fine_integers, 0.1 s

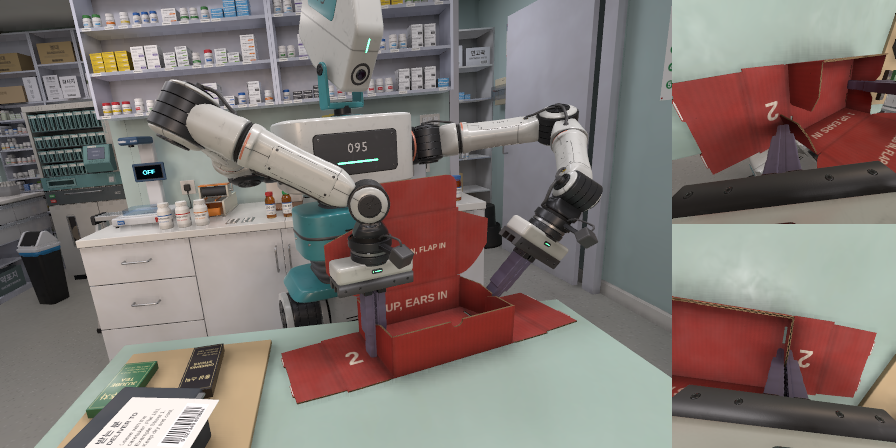R 413 -99 875, -4 0 -100, -1 -100 0, 3. L 382 164 891, -24 -55 -80, 5 -83 56, 0. Base. Camera 938 -318 1242, -92 29 -24, 32 94 -9
41327,-9939,87524,31401,-169,-603,264,38193,16442,89082,25250,-242,-3254,0,0,0,0

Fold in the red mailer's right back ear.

41272,-10084,86429,31379,-141,-811,4,39472,13267,89161,26947,-205,-4595,42,-18,0,0
